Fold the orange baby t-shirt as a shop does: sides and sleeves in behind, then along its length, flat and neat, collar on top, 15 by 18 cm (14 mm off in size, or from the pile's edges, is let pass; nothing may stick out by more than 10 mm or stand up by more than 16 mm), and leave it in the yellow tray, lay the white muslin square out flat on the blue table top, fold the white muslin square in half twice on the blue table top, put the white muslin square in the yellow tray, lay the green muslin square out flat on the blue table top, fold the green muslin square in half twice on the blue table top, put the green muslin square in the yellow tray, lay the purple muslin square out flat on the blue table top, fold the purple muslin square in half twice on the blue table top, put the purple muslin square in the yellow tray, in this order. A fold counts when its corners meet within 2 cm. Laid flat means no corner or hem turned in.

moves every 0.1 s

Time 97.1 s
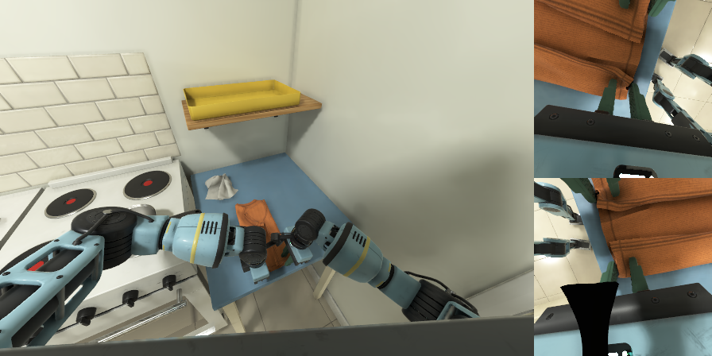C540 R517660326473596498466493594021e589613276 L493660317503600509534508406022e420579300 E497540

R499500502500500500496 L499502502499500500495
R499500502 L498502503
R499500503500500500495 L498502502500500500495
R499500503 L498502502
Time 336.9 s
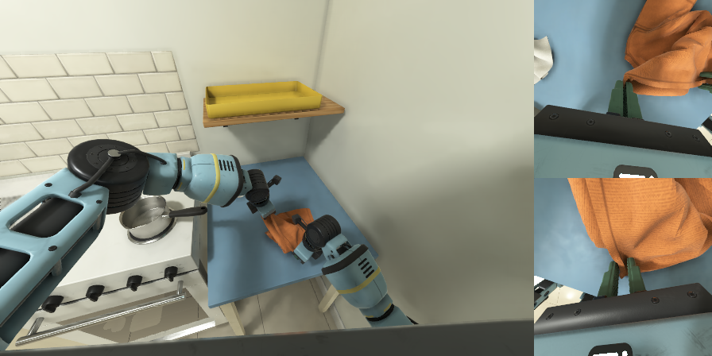C540 R530659331482597517568499573016e577626257 L498635362512594532553521418003e435547308 E497540

R502503502499500500494
R503503502
R503503502500500500497
R503503503
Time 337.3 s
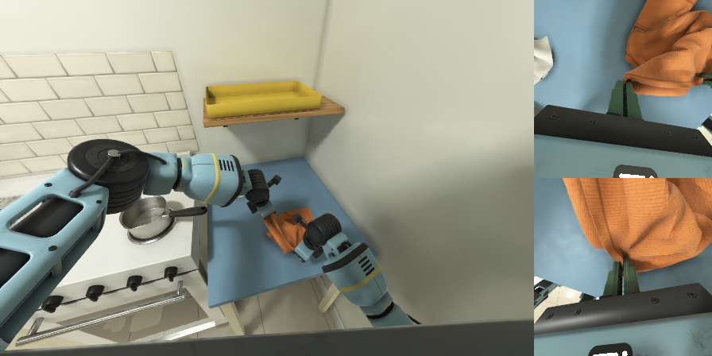C540 R530659332482597517568500573005e577625258 L498635362512594532553521418003e435547308 E497540

R503503502
R503503503
R503503503
hold
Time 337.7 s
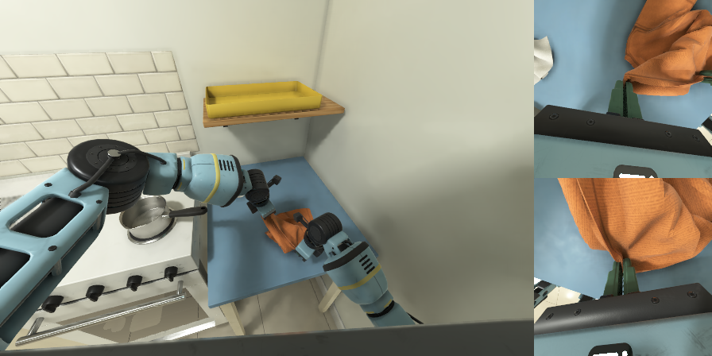C540 R531659333482597517568500573004e577625258 L498635362512594532554521418003e435547308 E497540

hold
hold
R502498503501497499500 L500497500500501501500
R502494506502494498500 L499493500501502502500
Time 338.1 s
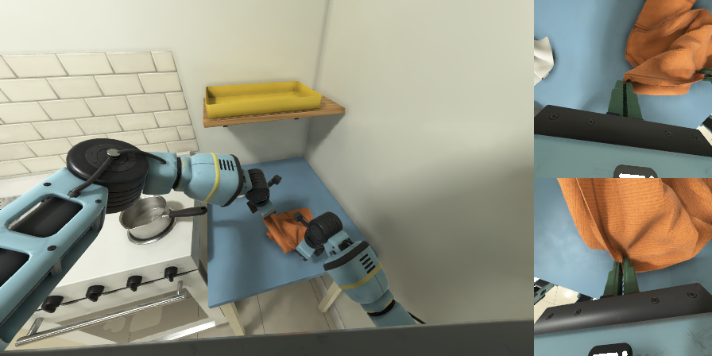C540 R532659333482597517567499574004e578625259 L498635362512594532553521418003e435547308 E497540

R501489508503493497500 L498489500501503502500
R501486508504492496500 L498488500501503502500
R501483509504491496500 L498488499502503503500
R502482510504490496500 L498487499502503503500e501486499
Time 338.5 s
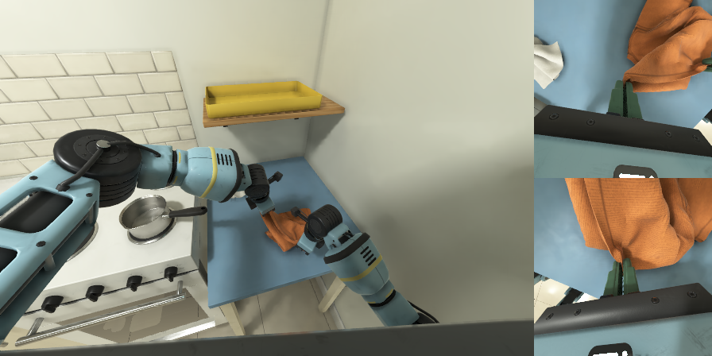C540 R532654337485597520557492581004e579623263 L497630361510594533549524416003e434543307 E497540

R502480511505489496500 L497485499502504503500
R502479512506488496500 L497483499502504504500
R502477513506488496500 L496483499503504504500
R502475513507488496500e504492513 L496481500504504504500
